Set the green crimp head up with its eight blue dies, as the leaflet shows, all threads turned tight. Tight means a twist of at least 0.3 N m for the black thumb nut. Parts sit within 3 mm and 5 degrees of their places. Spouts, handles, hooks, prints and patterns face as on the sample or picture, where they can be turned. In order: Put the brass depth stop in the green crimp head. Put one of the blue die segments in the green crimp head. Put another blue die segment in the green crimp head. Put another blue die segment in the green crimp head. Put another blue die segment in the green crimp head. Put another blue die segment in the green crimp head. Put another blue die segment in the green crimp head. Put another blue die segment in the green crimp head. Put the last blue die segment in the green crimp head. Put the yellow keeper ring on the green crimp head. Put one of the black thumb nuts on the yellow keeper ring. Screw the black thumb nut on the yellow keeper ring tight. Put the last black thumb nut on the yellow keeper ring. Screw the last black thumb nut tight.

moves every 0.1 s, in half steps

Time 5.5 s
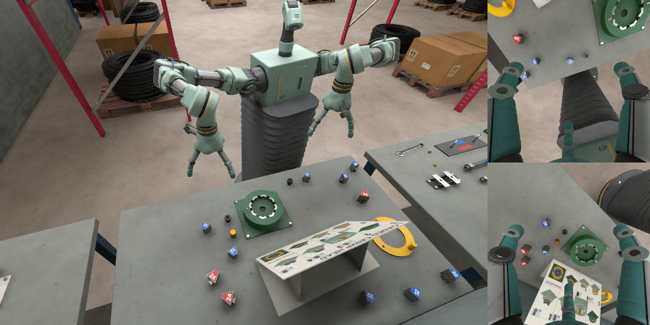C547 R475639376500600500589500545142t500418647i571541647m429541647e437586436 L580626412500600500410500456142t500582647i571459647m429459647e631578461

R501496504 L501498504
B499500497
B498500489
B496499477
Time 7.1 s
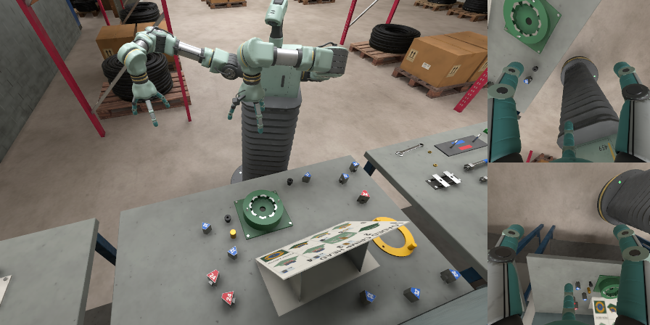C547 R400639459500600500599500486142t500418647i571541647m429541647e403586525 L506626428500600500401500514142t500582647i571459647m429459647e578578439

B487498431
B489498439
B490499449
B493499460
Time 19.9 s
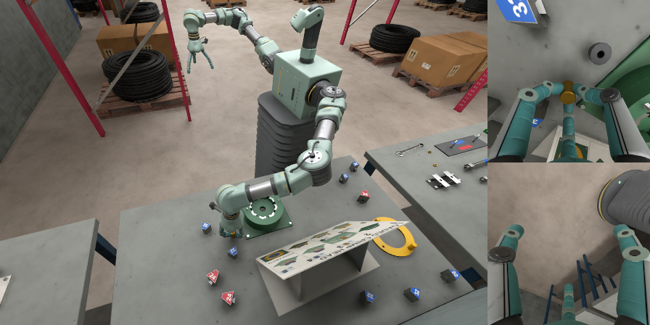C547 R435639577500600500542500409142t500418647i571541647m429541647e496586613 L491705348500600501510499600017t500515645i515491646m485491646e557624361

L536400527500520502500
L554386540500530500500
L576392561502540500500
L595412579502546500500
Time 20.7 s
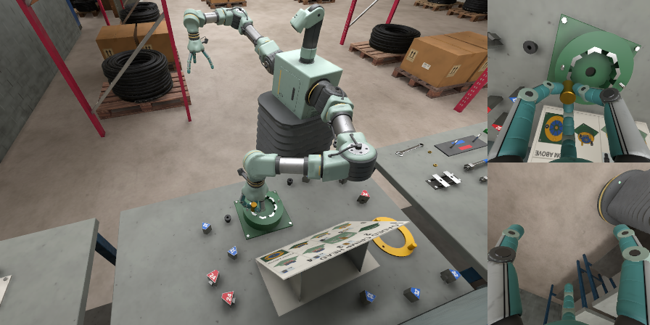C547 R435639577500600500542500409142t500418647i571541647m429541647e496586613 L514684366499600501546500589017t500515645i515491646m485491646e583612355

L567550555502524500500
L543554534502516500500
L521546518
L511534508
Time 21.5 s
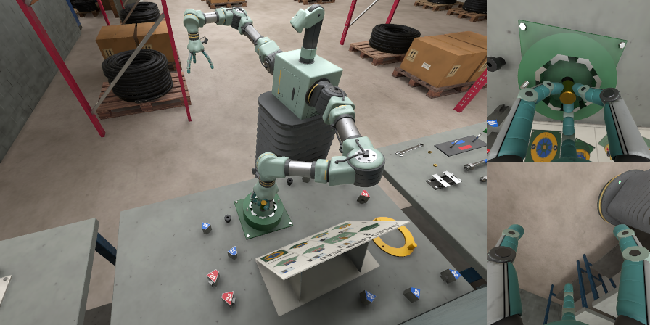C547 R435639577500600500542500409142t500418647i571541647m429541647e496586613 L522695374499600502556499583017t500515645i515491646m485491646e589617354

hold
L500500500
L500504500
L500508500502500500500
L502510498
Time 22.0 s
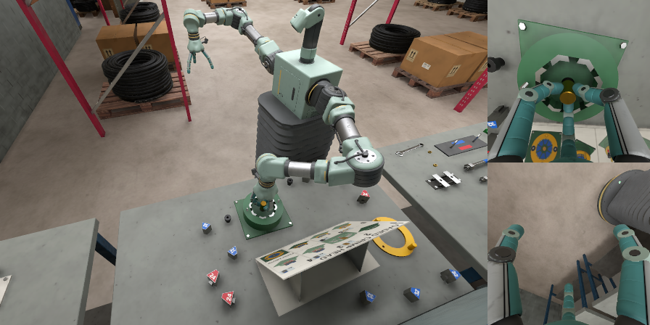C547 R435639577500600500542500409142t500418647i571541647m429541647e496586613 L522696373499600502556499583017t500515645i515491646m485491646e588617354

L502512498
L502512498
L502514500t500470480i462521466
L502514500
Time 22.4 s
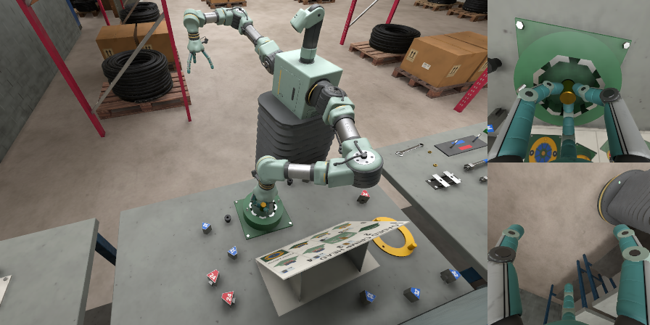C547 R435639577500600500542500409142t500418647i571541647m429541647e496586613 L522698373499600503556498583017t500515645i515491646m485491646e588618354

L502514500
L502514500
L502514500
L502512500
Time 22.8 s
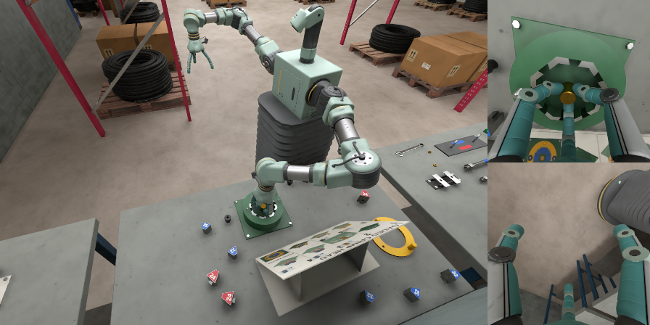C547 R435639577500600500542500409142t500418647i571541647m429541647e496586613 L522700373499600503556498583017t500515645i515491646m485491646e588619354

L502510500
hold
L502498498
hold
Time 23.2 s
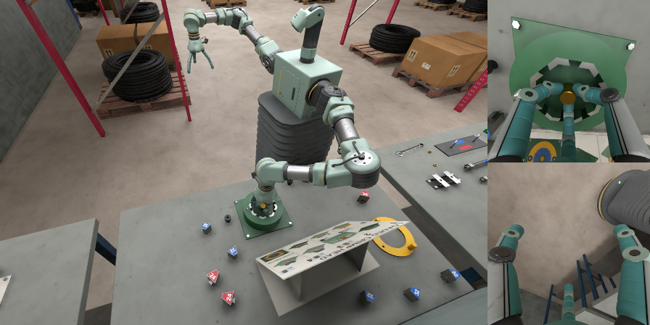C547 R435639577500600500542500409142t500418647i571541647m429541647e496586613 L522701374499600502556499583017t500515645i515491646m485491645e587619354

hold
hold
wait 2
Lt500479488i473515481m527516480
Lt500495498i493504497m507504497
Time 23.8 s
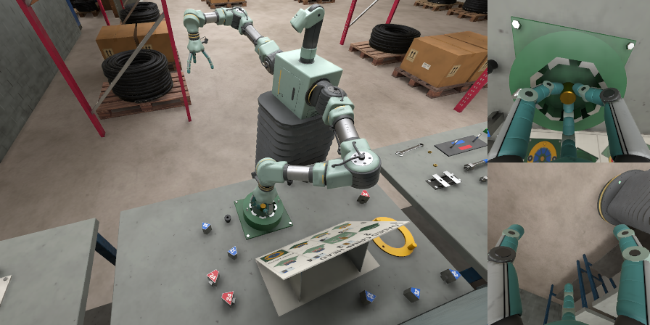C547 R435639577500600500542500409142t500418647i571541647m429541647e496586613 L522701373499600503556498583018t500515646i515491646m485491646e587619354

Lt500501500i501500500m499500500
Lt500502500i502499500m498499500
Lt500503500i502498500m498498500
Lt500505500i504497500m496497500
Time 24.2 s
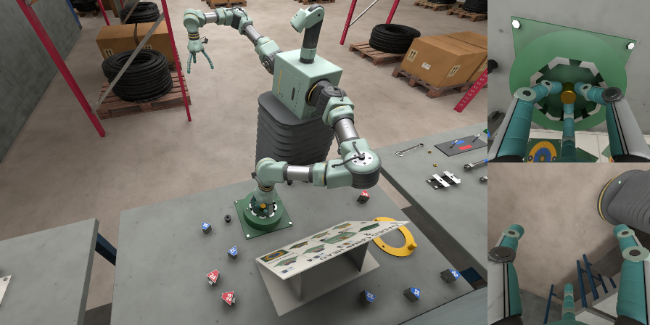C547 R435639577500600500542500409142t500418647i571541647m429541647e496586613 L522701373499600503556498583024t500519646i518489646m483490646e587619354

Lt500510500i507495500m493496500
Lt500508500i506497500
hold
Lm494497501
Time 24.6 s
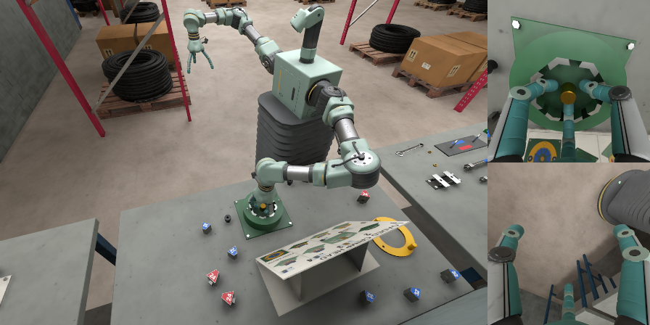C547 R435639577500600500542500409142t500418647i571541647m429541647e496586613 L522701373499600503556498583037t500528646i524486646m479488645e587619354

L504494499m494497502
L504486499m494497502
L504472499m494497502
L502454498m494497501
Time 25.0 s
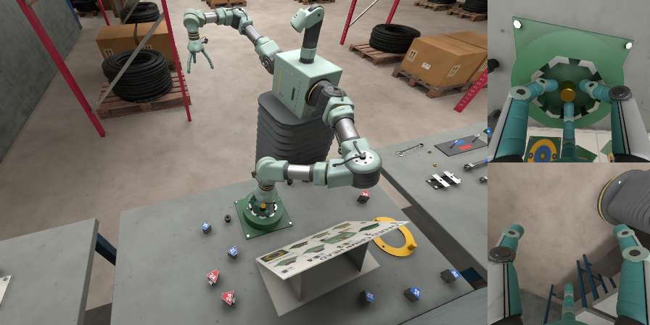C547 R435639577500600500542500409142t500418647i571541647m429541647e496586613 L522699373499600503556499583040t500528646i524486646m475486647e588619354

L502440500m498499500
L502440500m502501499
L502450502
L502468500
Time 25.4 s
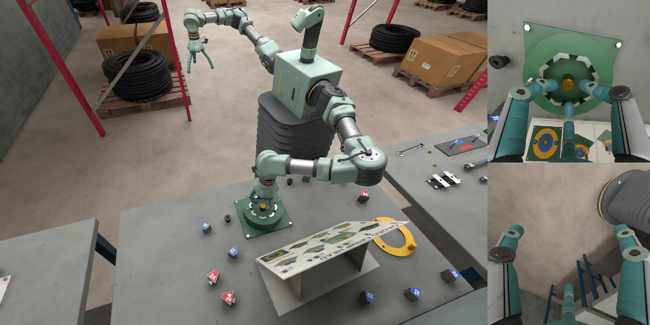C547 R435639577500600500542500409142t500418647i571541647m429541647e496586613 L522691373498600503556499583041t500528646i524486646m474485646e589616354

hold
Lm501500500
L502496500
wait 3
Lt500506500i497502500m503502500
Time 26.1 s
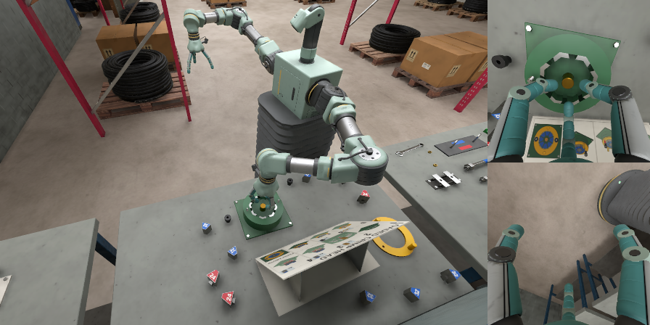C547 R435639577500600500542500409142t500418647i571541647m429541647e496586613 L522689373499600503556498583040t500528646i524486646m476486646e590615354

Lt500514500i491506500m509506500
Li491505500
Lt500508500m507504500
hold
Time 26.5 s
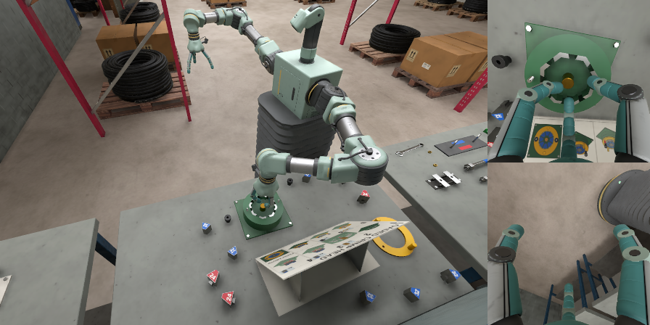C547 R435639577500600500542500409142t500418647i571541647m429541647e496586613 L522689373499600503556498583036t500541646i516491646m484491646e590615354

hold
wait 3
L502490500
L502478498
L505458493500494500500
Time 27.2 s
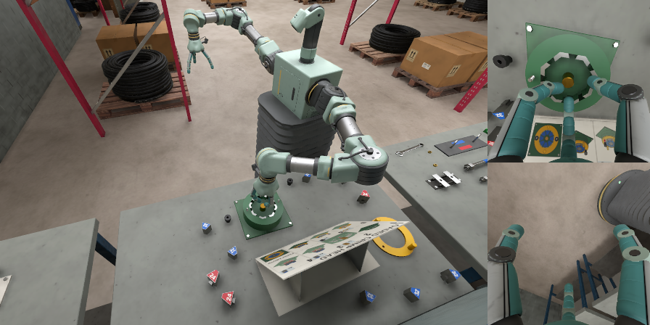C547 R435639577500600500542500409142t500418647i571541647m429541647e496586613 L522688373499600503556498583035t500541646i515491646m485491646e590615354

L513438482500484500500
L523414464500466498500
L535396441498448498500
L547382419498428498500
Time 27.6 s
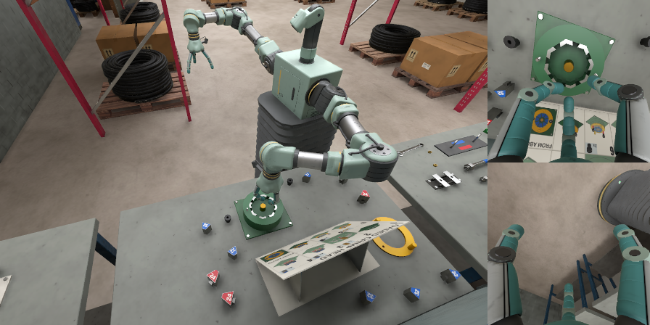C547 R435639577500600500542500409142t500418647i571541647m429541647e496586613 L524678369499600502545498589035t500541646i515491646m485491646e594612354

L558376403497412495500
L565372392497402495500
L568370386495396495500
L568370384494396497500
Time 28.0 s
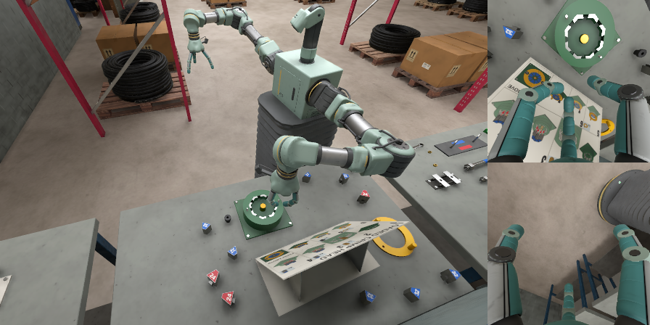C547 R436639577500600500542500409142t500418647i571541647m429541647e496586613 L534657351500600500493500600035t500541646i515491646m485491646e603608356

L568370384494394497500
L568372384494394497500
L570374385494394497500
L576384386492398499500
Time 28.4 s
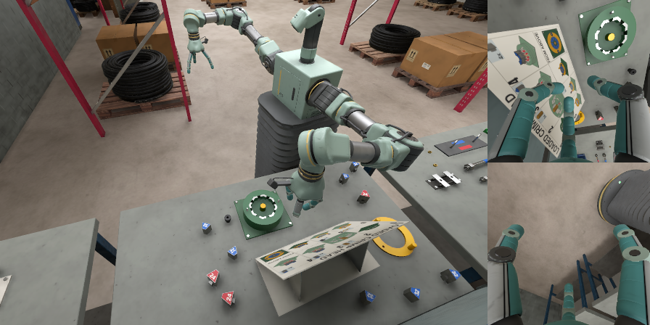C547 R435639576500600500542500409142t500418647i571541647m429541647e496586613 L543641336501600499448502585035t500541646i515491646m485491646e606604357

L583398389492404499500e501438514
L601428392492414499500
L618458398492422499500
L636492401492434499500
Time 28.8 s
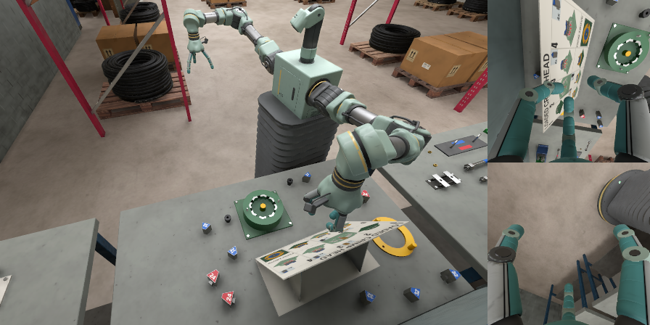C547 R435639577500600500542500409142t500418647i571541647m429541647e496586613 L558628318503600497412504548035t500541646i515491646m485491646e608596359

L650518405494440499500
L657534409494446499500
L658544413494448499500
L649556420494448499500
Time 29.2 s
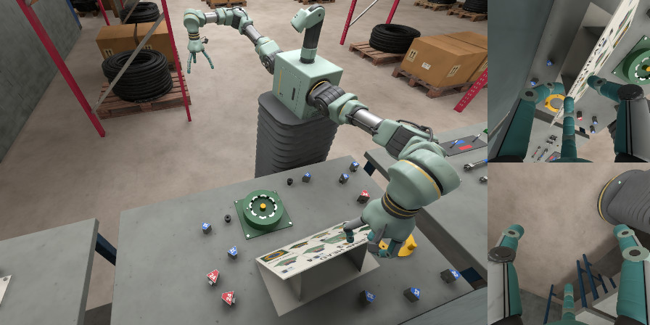C547 R436639576500600500542500409142t500418647i571541647m429541647e496586613 L581633304503600495402504521035t500541646i515491646m485491646e615601359

L635570429494446499500
L612594445494442501500
L589618459494436501500
L564646475492430501500
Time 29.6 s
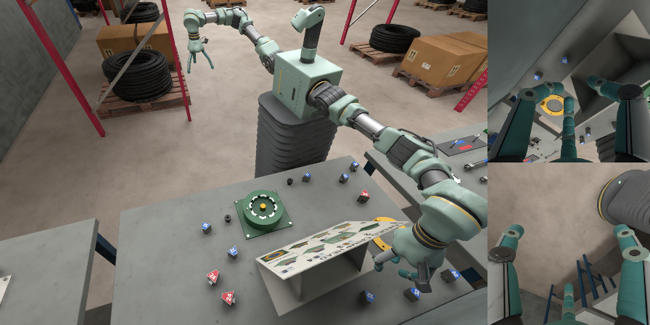C547 R436639576500600500542500409142t500418647i571541647m429541647e496586613 L596644295504600494400504495035t500541646i515491646m485491646e620610359

L545664486492426501500
Re500498498 L534674494491424502500e546574517
L527676497491424504500e541554518
L525668498491426504500e532532514
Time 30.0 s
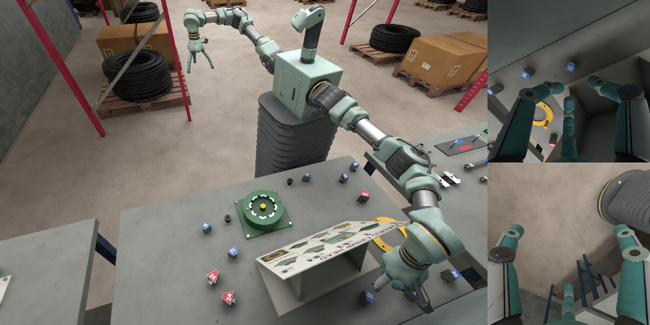C547 R436639576500600500542500409142t500418647i571541647m429541647e496586613 L602672293507599492410503456035t500541646i515491646m485491646e626622361

L524660500491428504500e523518510
L518622501493444505500e509506504
L514586501493460505500
L508548501495476503500
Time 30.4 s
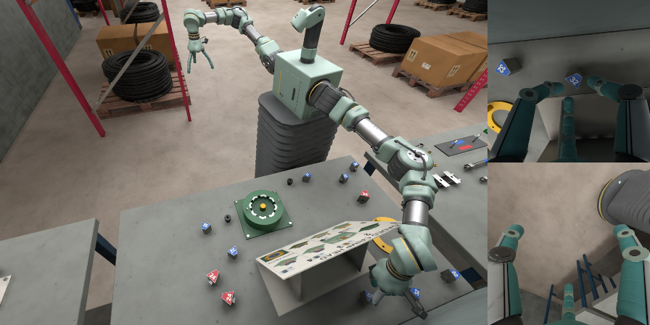C547 R436639576500600500542500409142t500418647i571541647m429541647e496586613 L605691293507599491427499432035t500541646i515491646m485491646e629624362

hold
L502506502
hold
hold
hold
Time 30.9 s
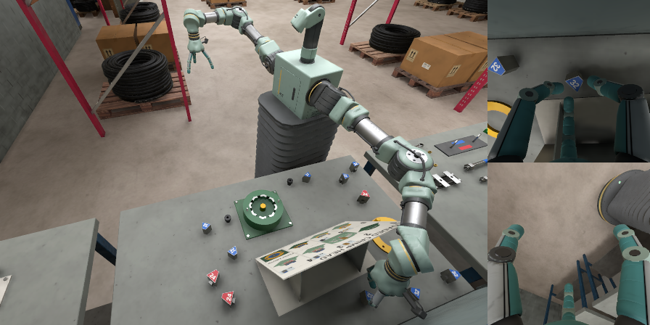C547 R436639576500600500542500409142t500418647i571541647m429541647e496586613 L605693293507599490429498429035t500541646i515491646m485491646e629624362

hold
hold
hold
L499496504
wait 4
L501498504500496502500
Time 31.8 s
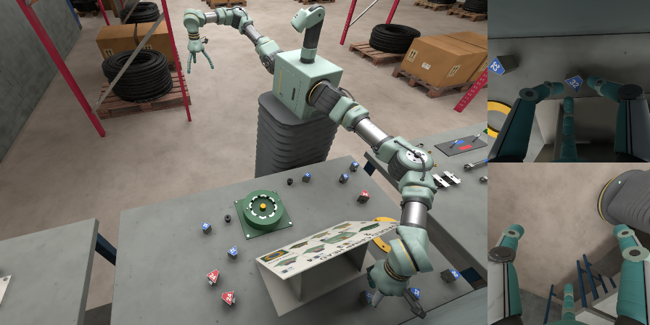C547 R436639576500600500542500409142t500418647i571541647m429541647e496586613 L605693293507599490429498429035t500541646i515491646m485491646e629624362

L501500504500490502500
L499506506500480502500
L499510508498472502500
L498516510497466504500
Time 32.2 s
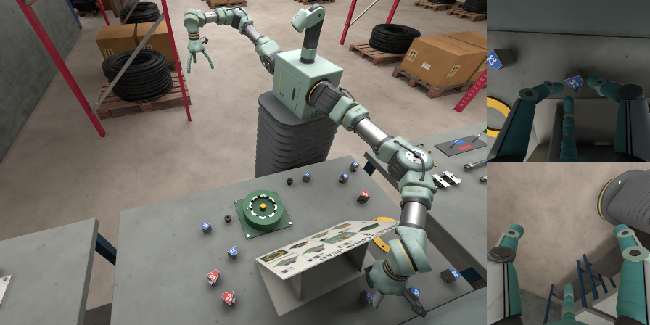C547 R436639576500600500542500409142t500418647i571541647m429541647e496586613 L605695293507599491436497423035t500541646i515491646m485491646e629624362

L498522510497466504500
L499530508497470504500
L497536506498478502500
L497538504498486502500
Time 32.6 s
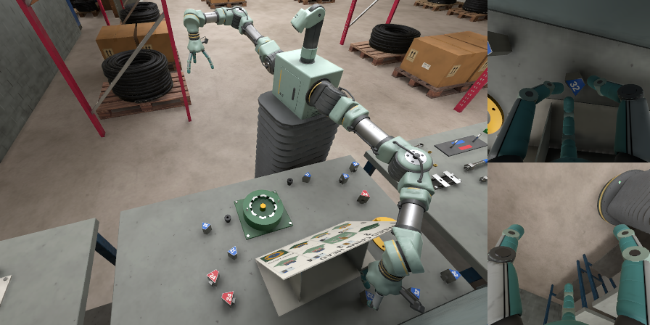C547 R436639576500600500542500409142t500418647i571541647m429541647e496586613 L604699294507599490448496415035t500541646i515491646m485491646e629625362

L498536500
L500528500
L500518498
hold
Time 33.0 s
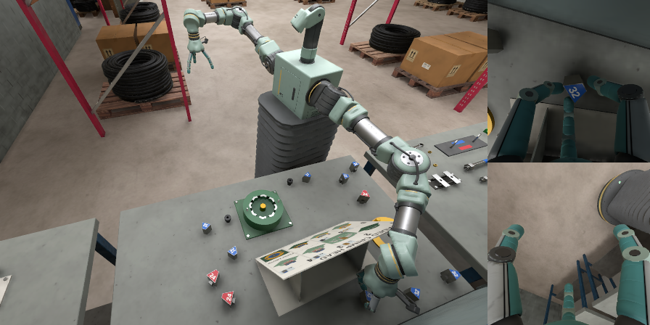C547 R435639576500600500542500409142t500418647i571541647m429541647e496586613 L604704294507599490451495413035t500541646i515491646m485491646e627624361

hold
hold
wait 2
Lt500481500
hold
